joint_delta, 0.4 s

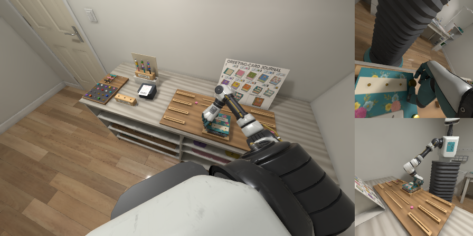R joints 8 44 89 80 -106 -100, 338 -389 83, 1 1 -100, -29 96 0, 14, tips 18 27 107, 17 67 108, 6 44 74, -10 40 66, -22 39 59. Torso joints 441. Base. Head -25 55. Camera 57 -36 733, 52 -24 -82, -42 -91 0

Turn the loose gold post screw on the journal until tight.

R518484486477464477499t500500500i500500500m500500499r500500500l500500500 B500500500
